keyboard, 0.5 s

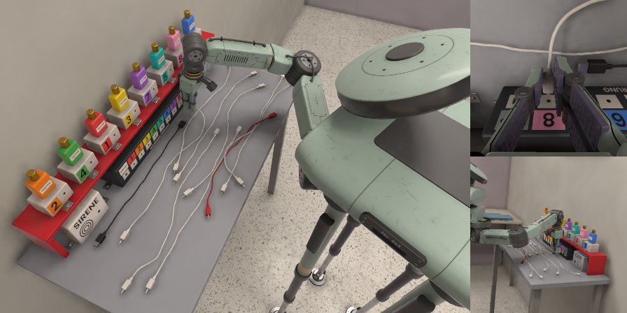R -158 845 866, -14 99 6, -40 0 -92, 13. Base. Camera 894, 0 80 60, 100 0 0

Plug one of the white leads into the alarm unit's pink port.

> a5 w2 x12
